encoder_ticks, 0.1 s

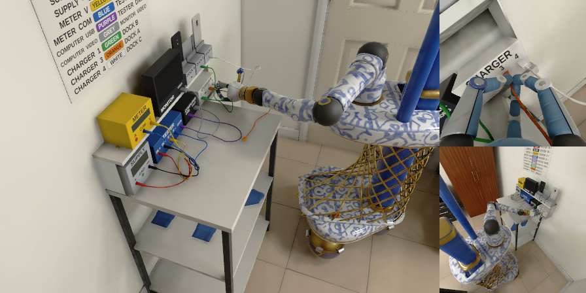R joints -62 97 -70 110 22 -15 -133, 662 -86 865, 78 -58 -23, -46 -30 -83, 4, tips 0 -9 143, 6 4 144, -7 11 145. Torso joints 515. Base. Camera 467 1266 1749, 11 -73 -67, -99 -11 -4
1340,3156,1252,3305,2303,1879,535,4,0,-9,143,6,4,144,-7,11,145,515,0,0,2048

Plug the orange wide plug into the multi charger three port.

1291,3128,1262,3363,2322,1874,509,8,0,-11,146,10,6,146,-11,9,146,516,0,0,2048
